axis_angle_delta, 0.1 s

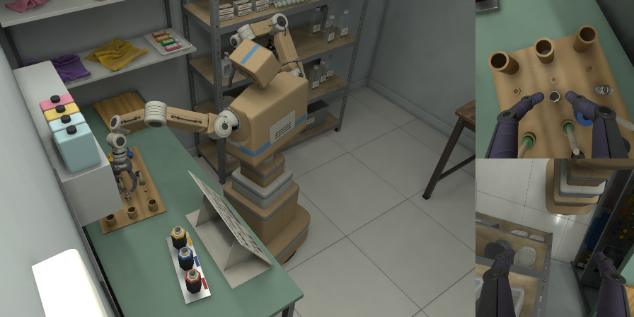R 314 -146 238, 0 0 -100, 0 100 0, 126, tips 0 -74 146, 0 74 147. L 234 696 78, -33 24 -91, 58 82 0, 34, tips 0 26 146, 0 -25 147. Base. Camera -976 1237 1400, 50 -53 -68, -73 -68 -1

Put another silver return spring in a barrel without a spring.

right position: 0.0 0.0 0.0; rotation: -0.73 0.65 0.19 0.1; index: 0.0 0.0 0.0
left position: 0.1 -0.1 -1.8; rotation: -0.17 0.19 -0.97 0.5; gripper: 2.7; thumb: 0.0 -0.6 0.0; index: 0.0 0.5 0.0
base: 0.0 0.0 0.0
